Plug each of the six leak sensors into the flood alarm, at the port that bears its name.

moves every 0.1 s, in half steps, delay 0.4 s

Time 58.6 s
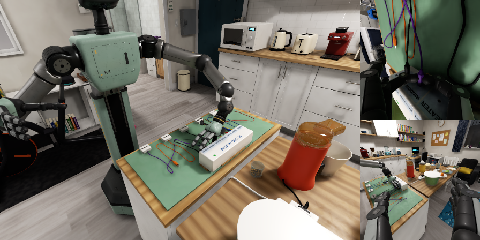C532 R402563359598516490491493401126t500425645i523574647m500574647r477574647e305599418 L529649415454572448555569547005t500513628i523423645m500491630r477423645e535570519

L507494494t500489493i500504502m500520487r500504502
L510494492t500488493i500502501m500520486r500501501
L511496490t500486491i500500499m500523483r500499500
L512496488t500484489i500498499m500526480r500498499
Lt500482488m500528477r500498499
Lt500480486i500498499m500530474
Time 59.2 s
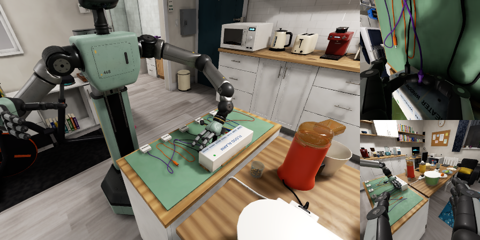C532 R401563360598516490491493401126t500425645i523574647m500574647r477574647e305600418 L530649415454572447555569546005t500514628i523424646m500491631r477425646e535570519

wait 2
L508494493t500490494m500518489
L507494494t500501500m500501500
L503496497m500500501
L503498499t500501500m500499500
L497500503
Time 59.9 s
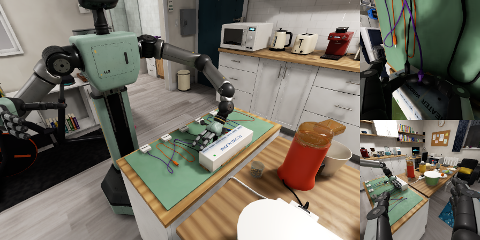C532 R401563360598516490491493401126t500425645i523574647m500574647r477574647e305599418 L530649415454572448555569547005t500513628i523423645m500491630r477423646e534570517

L496498505t500501500m500499499
L496498505t500505500i500499500m500495499r500499499
L495498506t500508500i500489495m500491499r500487493
L502492510t500508501i500482490m500493500r500484491
L509482515t500503500i500483490m500497500r500482489
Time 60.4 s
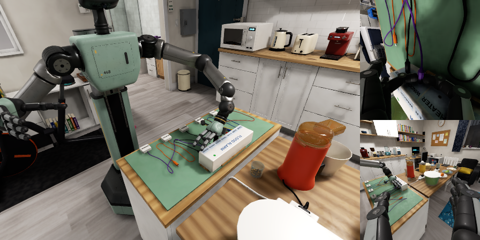C532 R402563359598516490491493401126t500425645i523574647m500574647r477574647e305599418 L531649414454572447555569546009t500515628i523423645m500489631r477423646e535570519

L516472523t500499500i500487491r500485490
L515466529i500490492r500490492
L507464527502500496500r500494495
L493468521502500490500r500497497
L472472509503500484500i500498498
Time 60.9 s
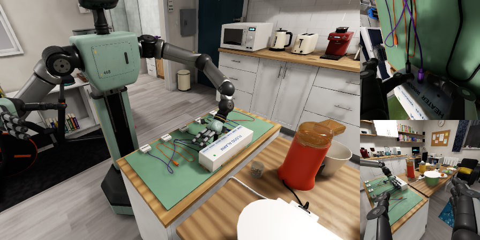C532 R401563359598516490491493401126t500425645i523574647m500574647r477574647e305600418 L531646417454572447555569546023t500522629i523406636m500482630r477407636e535568522

L452474500506498477500
L435478492509498471500
L427480487510498467500
L421484480513498466500r500499500
L424490474515498467500e495482423
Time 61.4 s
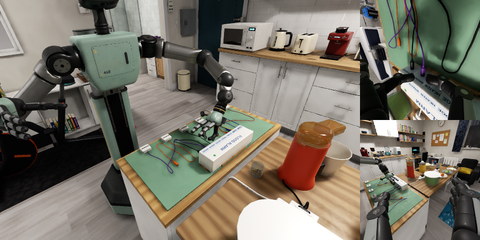C532 R402563359598516490491493401126t500425645i523574647m500574647r477574647e305600418 L529638421461577449561563548021t500520628i523398630m500482630r477398630e537564529

L428498465520498472500
L431504458524498476500
L440512453528498482500e456478359
L450520451528498486500e445464361
L460526458523498488500e442462381
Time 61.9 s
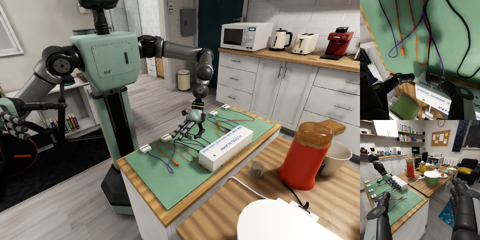C532 R401563359598516490491493401126t500425645i523574647m500574647r477574647e305600418 L510635416487590458575537555021t500520629i523398629m500482630r477397629e536560513

L467528465518498490500e444472406
L474526475512498492500e452486432
L482520481507500494500e462502452
L488516488504500495500
L494510495
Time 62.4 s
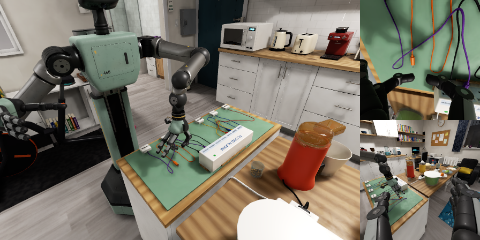C532 R401563359598516490491493401126t500425645i523574647m500574647r477574647e305600418 L496640404501598480577512562021t500520629i523398629m500482630r477397629e522553481

L496504498
hold
hold
hold
hold
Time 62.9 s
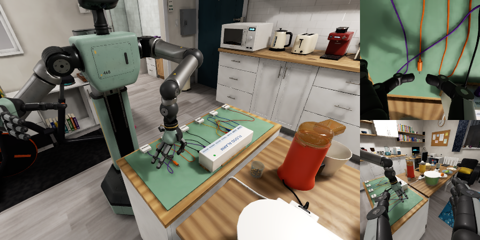C532 R401563359598516490491493401126t500425645i523574647m500574647r477574647e305600418 L492645399505599486577505563021t500520629i523398629m500482630r477397629e516553474

L499506502500498500500
L497518501500496500500
L497532501500494500500
L498540499500494500500
L498538499
L499530502
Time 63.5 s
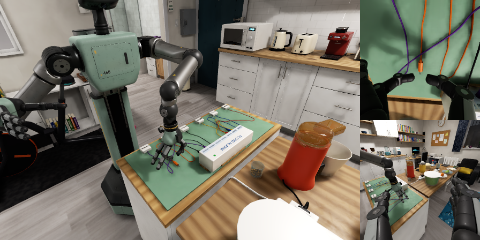C532 R401563359598516490491493401126t500425645i523574647m500574647r477574647e305600418 L491647399505599486577505564021t500520629i523398629m500482630r477397629e516554474

L500520504
L501512503
hold
hold
hold
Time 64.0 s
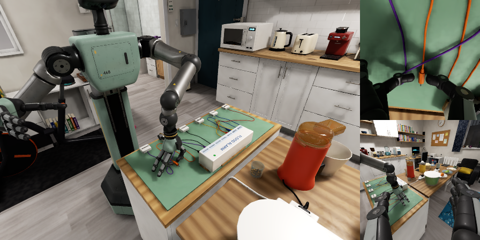C532 R401563359598516490491493401126t500425645i523574647m500574647r477574647e305600418 L491657399505599486575505566021t500520629i523398629m500482630r477397629e514560472

Lt500499501
Lt500497501m500503500
Lt500495500m500505500
Lt500496500
Lt500496500m500505500
Lt500497500m500505500
Lt500497500m500505500
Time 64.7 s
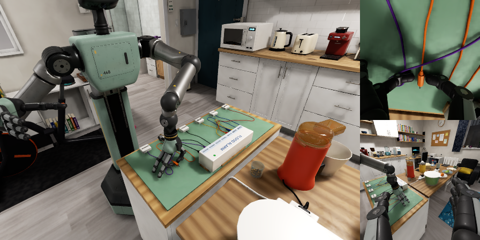C532 R401563359598516490491493401126t500425645i523574647m500574647r477574647e305600418 L491657399506599486575505566018t500519629i523398629m500483630r477397629e514560472

Lt500498499m500505498
Lt500490494i500502502m500517489r500503503
Lt500482488i500504504m500527479r500506505
Lt500480486i500506505m500529475r500506505
Li500506505m500529476r500506505
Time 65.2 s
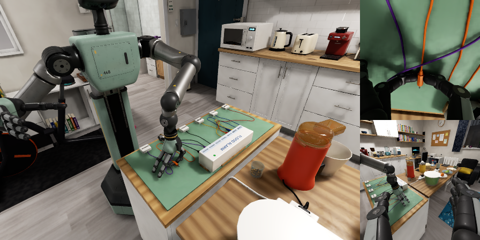C532 R401563359598516490491493401126t500425645i523574647m500574647r477574647e305600418 L491657399506599486575505566009t500515629i523398629m500489631r477397629e514560472

Lt500481487i500506505r500506505
Li500506505r500506505
Lt500480486i500506505r500506504
hold
Li500506505m500530475r500503502
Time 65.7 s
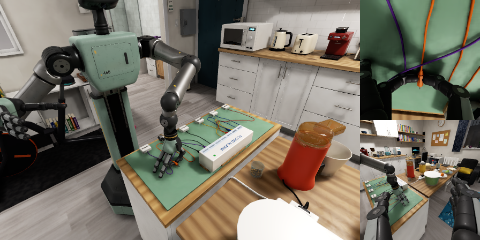C532 R401563359598516490491493401126t500425645i523574647m500574647r477574647e305600418 L491657399505599486575505566005t500513628i523402633m500490630r477404635e514560472

L501494503i500508506r500505503
L502486505500500500500
L504472506497500503500
L507454508491500509500r500503501
L513440515486502516500
